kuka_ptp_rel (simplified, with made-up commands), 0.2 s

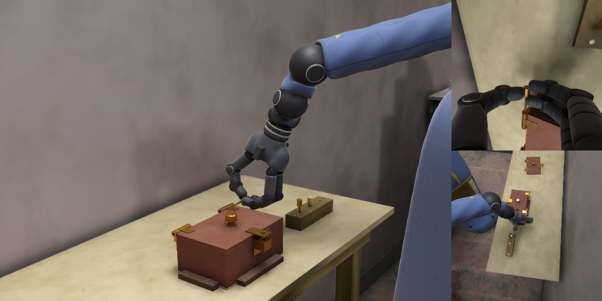R joints 111 14 -110 99 -51 7 -39, 797 178 81, 21 35 -91, -74 -55 -38, 3, tips 0 -15 158, 15 12 159, -15 9 161. Torso joints 572. Base. Camera -452 551 562, 93 -24 -26, -26 -97 -2

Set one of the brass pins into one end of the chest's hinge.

PTP_REL {A1 0.01, A2 -0.09, A3 0.07, A4 0.13, A5 -0.05, A6 -0.09, A7 0.19}
GRIP(0.0)
